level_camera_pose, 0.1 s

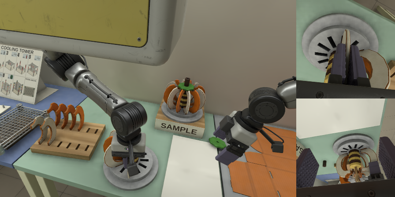R 246 381 376, -33 94 9, -26 0 -97, 94. L -33 459 368, 0 100 0, -100 0 1, 6. Base. Camera 577, 3 52 86, 100 -6 0
R562595344467594509474500403094 L492615342500600500400500501006 B500500500

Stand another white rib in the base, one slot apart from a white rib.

R561595344 L492615342500600500400500501021
